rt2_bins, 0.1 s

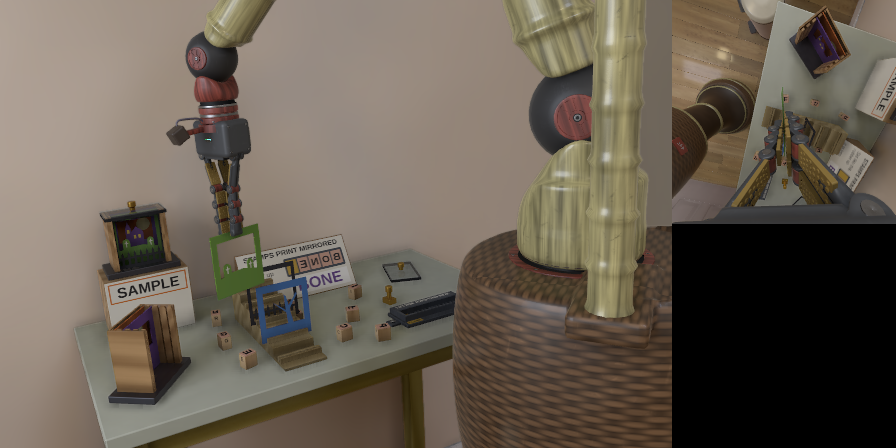R 588 41 269, 0 0 -100, 96 -27 0, 1. Base. Camera -95 861 539, 49 -83 -26, -87 -49 -7

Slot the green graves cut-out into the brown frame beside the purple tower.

0 140 138 129 128 128 142 255 128 128 128
